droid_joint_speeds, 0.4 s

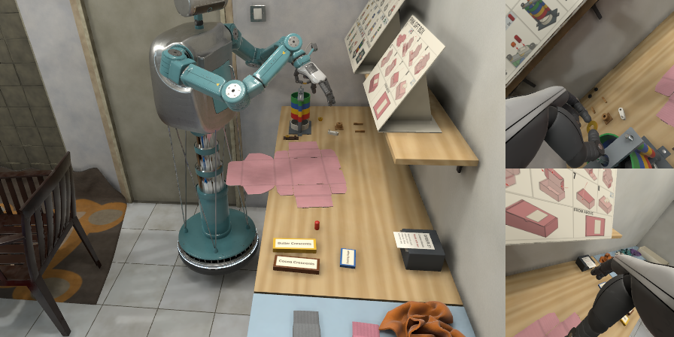R joints 74 14 -46 85 20 -108 85, 612 -133 406, 22 21 -95, 72 -69 2, 96, tips 15 -17 120, 21 110 123, 4 111 122. L joints 7 52 -2 134 32 -91 47, 407 351 263, 4 1 -100, -96 -26 -4, 8, tips 18 -30 107, 18 -62 109, 6 -44 66. Torso joints 420. Base. Camera 935 -1541 988, -35 78 -53, 92 38 -5

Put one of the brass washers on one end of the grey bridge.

[0.00, 0.00, 0.00, -0.01, 0.00, 0.01, 0.00, 0.00, 0.000, 0.000, 0.000, 0.000, 0.000, 0.000, 0.000, 0.000, 0.000, -1.05, -0.05, 1.05, -0.13, 0.26, 0.57, -0.52, 1.00, 0.001, -0.005, -0.002, 0.001, 0.005, -0.003, 0.000, -0.003, -0.006, 0.000, 0.000, 0.000, 0.000]
